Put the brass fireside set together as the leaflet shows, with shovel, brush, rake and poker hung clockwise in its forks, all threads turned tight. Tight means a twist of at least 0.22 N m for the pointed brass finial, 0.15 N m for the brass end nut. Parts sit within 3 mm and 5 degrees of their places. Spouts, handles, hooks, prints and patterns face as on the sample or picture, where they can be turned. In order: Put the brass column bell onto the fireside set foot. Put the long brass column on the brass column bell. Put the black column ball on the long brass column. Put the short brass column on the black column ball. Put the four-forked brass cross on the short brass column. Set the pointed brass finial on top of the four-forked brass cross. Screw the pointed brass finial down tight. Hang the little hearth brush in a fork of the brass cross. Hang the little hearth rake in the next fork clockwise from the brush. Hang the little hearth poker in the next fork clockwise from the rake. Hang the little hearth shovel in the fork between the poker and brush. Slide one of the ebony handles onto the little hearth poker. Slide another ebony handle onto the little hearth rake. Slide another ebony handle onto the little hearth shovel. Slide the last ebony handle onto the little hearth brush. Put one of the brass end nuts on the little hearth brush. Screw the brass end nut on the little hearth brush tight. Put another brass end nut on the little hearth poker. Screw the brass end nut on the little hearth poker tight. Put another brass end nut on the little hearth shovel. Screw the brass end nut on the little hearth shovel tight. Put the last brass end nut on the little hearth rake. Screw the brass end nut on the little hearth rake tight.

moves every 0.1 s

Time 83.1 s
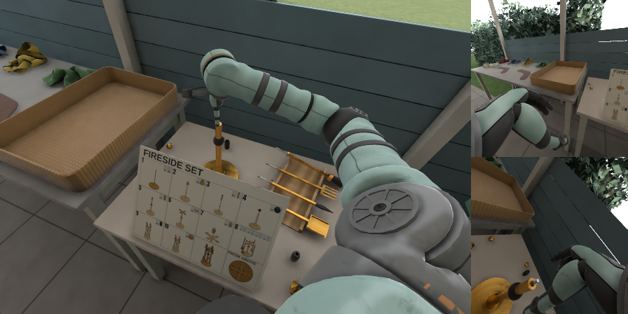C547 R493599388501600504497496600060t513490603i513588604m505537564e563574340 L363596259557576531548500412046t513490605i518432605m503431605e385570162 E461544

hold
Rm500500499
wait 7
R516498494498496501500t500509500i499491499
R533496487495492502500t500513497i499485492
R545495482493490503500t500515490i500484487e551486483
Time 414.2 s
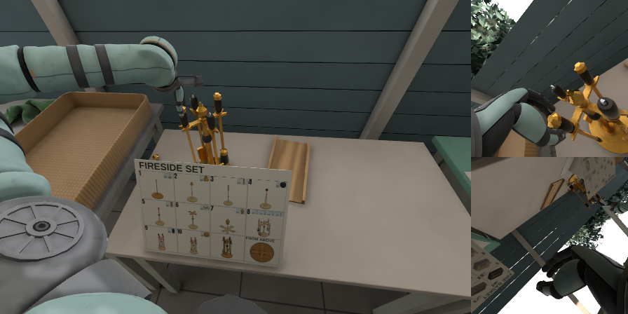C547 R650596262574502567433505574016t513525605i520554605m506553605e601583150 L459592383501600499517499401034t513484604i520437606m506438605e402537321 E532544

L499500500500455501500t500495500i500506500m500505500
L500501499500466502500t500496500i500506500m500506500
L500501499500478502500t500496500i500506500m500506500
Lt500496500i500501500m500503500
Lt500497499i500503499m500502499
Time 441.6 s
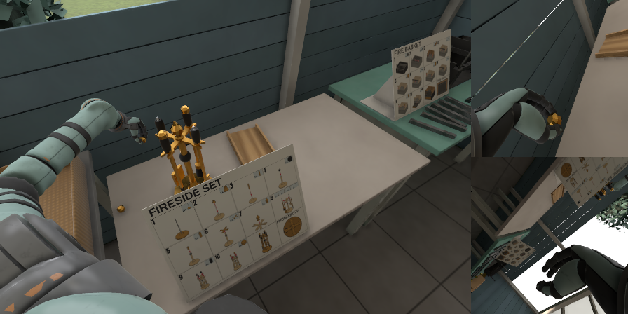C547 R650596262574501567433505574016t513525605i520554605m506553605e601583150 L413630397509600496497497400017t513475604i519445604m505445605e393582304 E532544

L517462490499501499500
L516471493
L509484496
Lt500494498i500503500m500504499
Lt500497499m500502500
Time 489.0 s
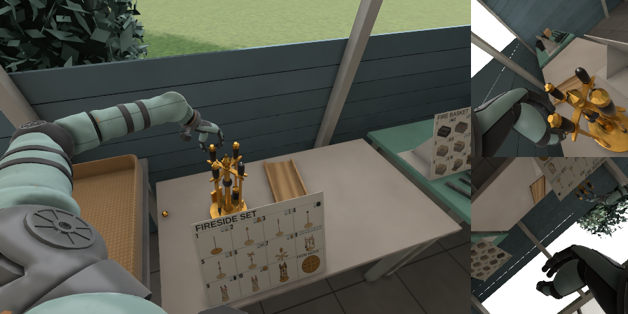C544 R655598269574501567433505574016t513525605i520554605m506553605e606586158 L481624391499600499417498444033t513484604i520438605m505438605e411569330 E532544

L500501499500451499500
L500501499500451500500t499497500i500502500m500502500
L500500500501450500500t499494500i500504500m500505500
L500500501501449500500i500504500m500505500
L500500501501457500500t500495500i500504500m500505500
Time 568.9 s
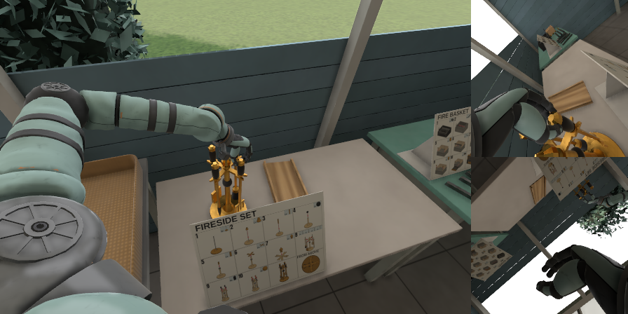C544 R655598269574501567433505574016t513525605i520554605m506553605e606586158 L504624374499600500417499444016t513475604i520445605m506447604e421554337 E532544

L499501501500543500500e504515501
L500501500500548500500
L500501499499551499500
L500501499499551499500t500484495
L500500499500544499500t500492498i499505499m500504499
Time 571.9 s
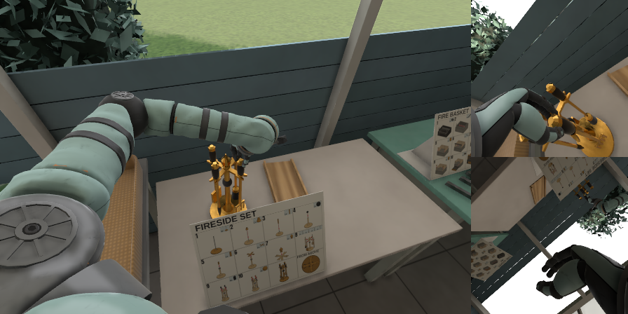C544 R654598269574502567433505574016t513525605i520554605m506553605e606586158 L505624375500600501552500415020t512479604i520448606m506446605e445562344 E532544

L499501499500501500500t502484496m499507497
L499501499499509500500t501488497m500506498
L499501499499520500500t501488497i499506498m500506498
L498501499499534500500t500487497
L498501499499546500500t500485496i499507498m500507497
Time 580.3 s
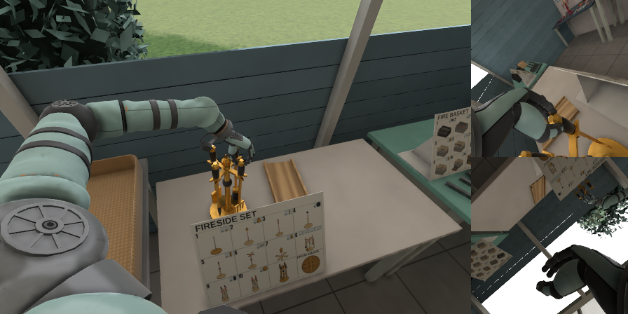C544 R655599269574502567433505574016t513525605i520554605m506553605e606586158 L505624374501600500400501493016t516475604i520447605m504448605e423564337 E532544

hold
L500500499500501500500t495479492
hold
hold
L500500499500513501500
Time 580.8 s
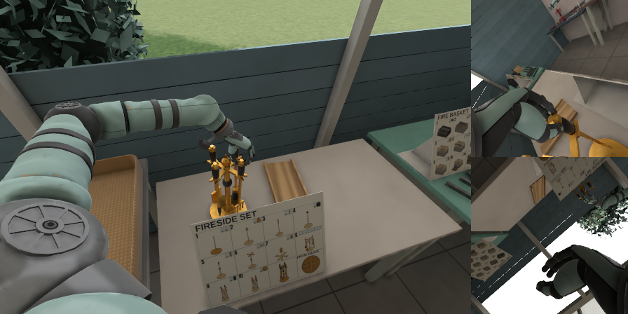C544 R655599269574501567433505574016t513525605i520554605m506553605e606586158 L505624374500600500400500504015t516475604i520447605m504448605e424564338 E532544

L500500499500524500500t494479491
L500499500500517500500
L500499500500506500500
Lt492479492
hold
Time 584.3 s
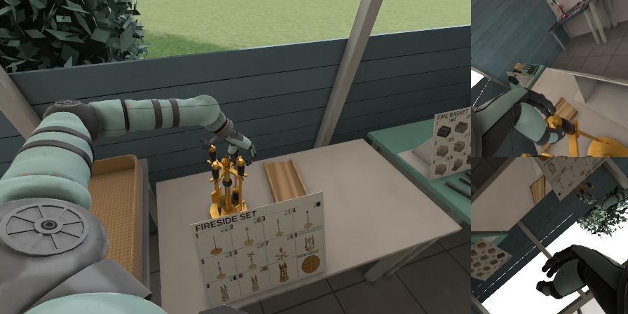C544 R655599269574501567433505574016t513525605i520554605m506553605e606586158 L505624374500600500400500498026t513480604i520441605m506442606e424563338 E532544

L500501500500501500500t499496500i500505500m500506500
Lt500496500i500505500m500506500
Lt500501500i500505500m500501499
Li500505500
Li500505500
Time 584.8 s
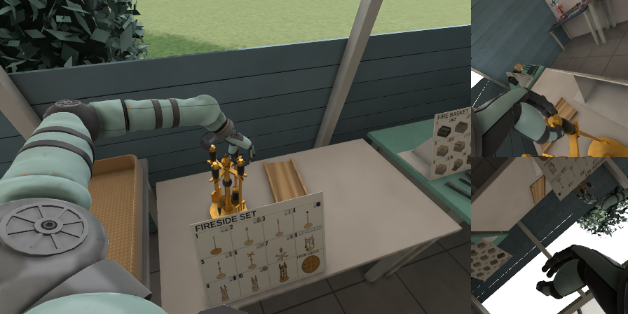C544 R654599269574501567433505574016t513525605i520554605m506553605e606586158 L505624374500600500400500499020t513480605i521448605m506446605e424563338 E532544

Lt500494499i499501499m500503499
Lt501489498i499501499m499505499
Lt501491498
Lt501492498i499503499
L499500500t500491498i499504499m500506498
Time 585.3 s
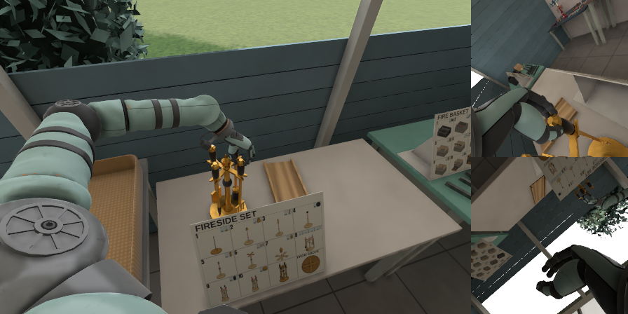C544 R655599269574501567433505574016t513525605i520554605m506553605e606586158 L505625374500600500400500499018t513477604i520448605m505446605e424563338 E532544

L499499500501495499500
L498498500501489499500
L497498500501486500500
L498498500500486500500t500489497i499505498m500507497
L499499500500491500500t500488497
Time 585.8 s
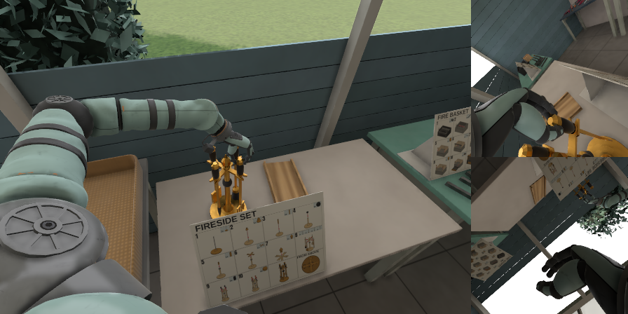C544 R655599269574502567433505574016t513525605i520554605m506553605e606586158 L504624375500600501402500483017t513477604i520448605m505447605e421560337 E532544

L499500500t500486496i499506498m500508497
L499502500500499500500
L499503500
Lm499508497
Lt500489497i500504499m499507497
Lt500491498i500503499m499506498
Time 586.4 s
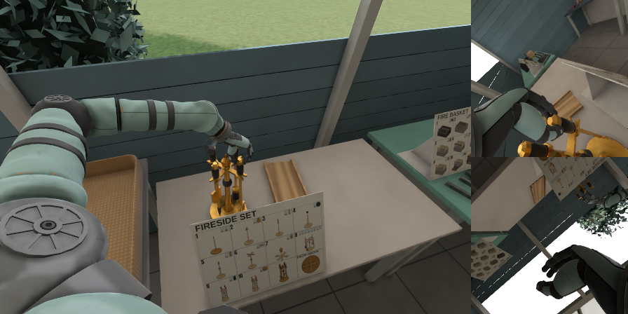C544 R654599269574501567433505574016t513525605i520554605m506553605e606586158 L504624375500600500403500477017t513477604i520449605m505447605e421560337 E532544

hold
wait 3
L499501500
hold
hold
L499501499500503500500
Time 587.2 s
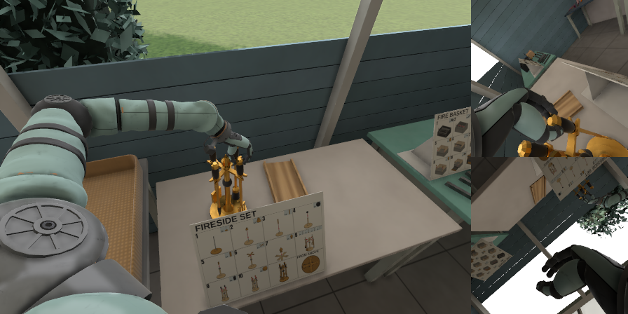C544 R654599269574502567433505574016t513525605i520554605m506553605e606586158 L504624375500600500403500477017t513477604i520449605m505447605e421560337 E532544

L500500499500505500500
L500501499500504500500
Lt500493499i499502500m500505498
Lt500498500i500501500m500502500
Lt500501500i500499500m500499500
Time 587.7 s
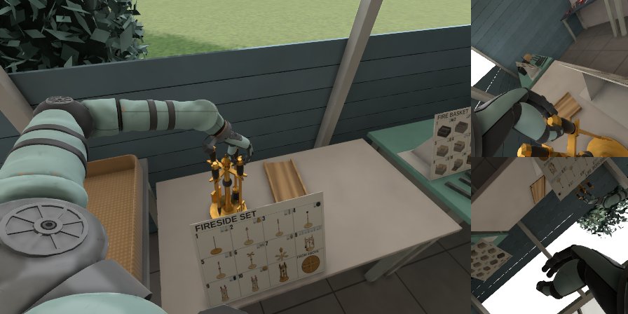C544 R654599269574501567433505574016t513525605i520554605m506553605e606586158 L504624375500600500402500482018t513478605i520448605m505446606e421561337 E532544

Lt500501500
L499502500t500502500i500498500m500498500
Lt500502500i500497500m500497500
Lt500505500i500492500m500493500
Li500490500m500493500
hold
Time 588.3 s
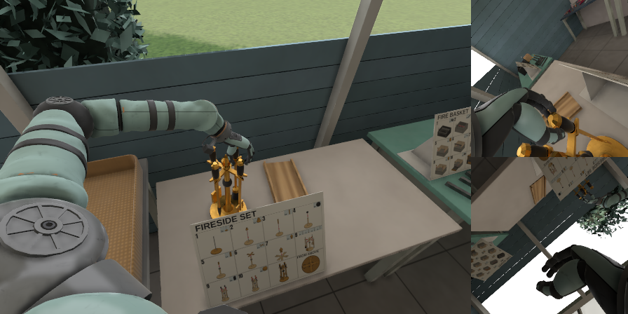C544 R655599269574501567433505574016t513525605i520554605m506553605e606586158 L504625375500600500402500482031t513483605i520440605m505439606e421561337 E532544

Li500497500
hold
Li500501500
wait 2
Rt500495500i500505500m500505500 L499487499
Rt500489500i500510500m500511500 L501474497t500502500i500498500m500498500
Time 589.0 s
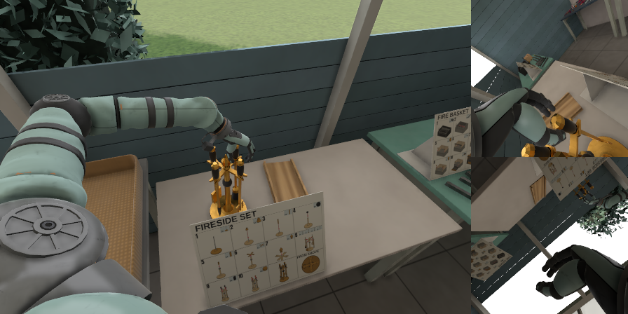C544 R655599269574502567433505574021t513523605i520556605m506556605e606586158 L504621374500600501402500482035t513484605i520437605m505437606e421560337 E532544

Rt500484500i500515500m500516500 L509471484t500508500i500492500m500492500
Rt500486500i500514500m500514500 L517474469t500509500i500491500m500491500
L522483459
L525491455e508491504
Ri500501500 L521495462499500500500e510492505
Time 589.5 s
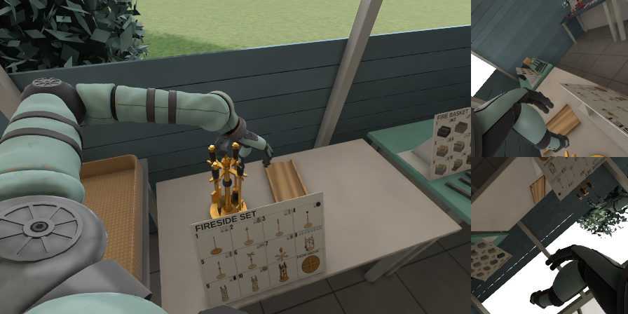C544 R655599269574501567433505574052t513508605i520572606m506572605e606586158 L515610356500600501402500482052t512493605i520428605m505428606e421553338 E532544

Rt500499500 L515497473e508496504
L507499485e505502502
Le500500500
hold
hold
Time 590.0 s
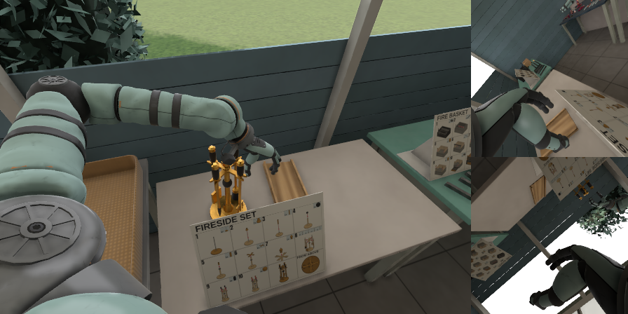C544 R655599269574501567433505574053t513507605i520572606m506572605e606587158 L517610351500600500402500482053t513493605i520428605m505428606e423552338 E532544

hold
L501501500
hold
hold
hold
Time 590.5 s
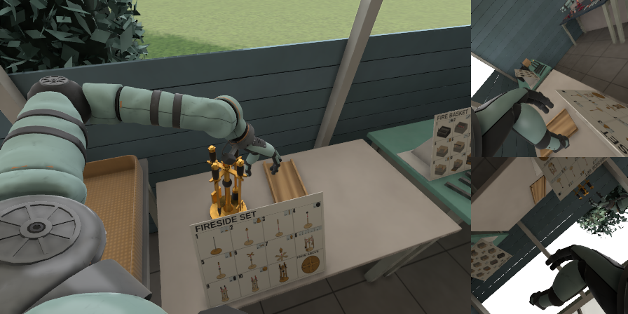C544 R655599269574502567433505574053t513507605i520572606m506572605e606587158 L518610351500600500402500482053t513493605i520428605m505428606e423552339 E532544

hold
hold
hold
hold
hold
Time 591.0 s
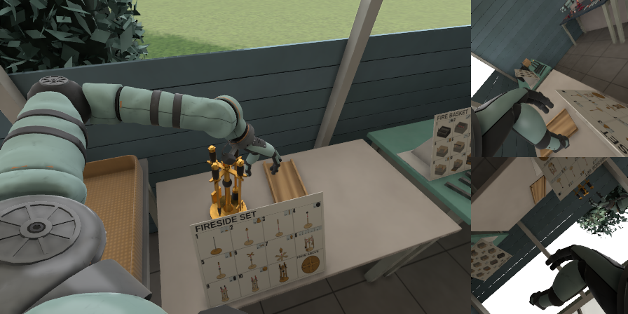C544 R655599269574501567433505574053t513507605i520572606m506572605e606587158 L518610351500600500402500482053t513493605i520428605m505428606e423552339 E532544

done
